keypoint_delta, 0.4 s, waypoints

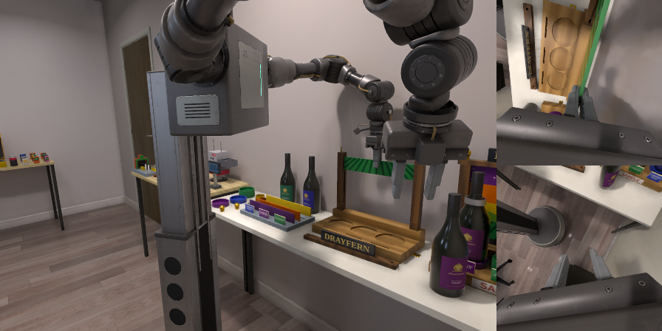R 275 152 497, 8 94 33, 98 0 -22, 40. L 508 248 1188, 1 100 1, 77 -1 64, 5. Base. Camera 542, -1 19 98, 100 4 0

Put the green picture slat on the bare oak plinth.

R500500500 L499597502498500495504499501 B500500500
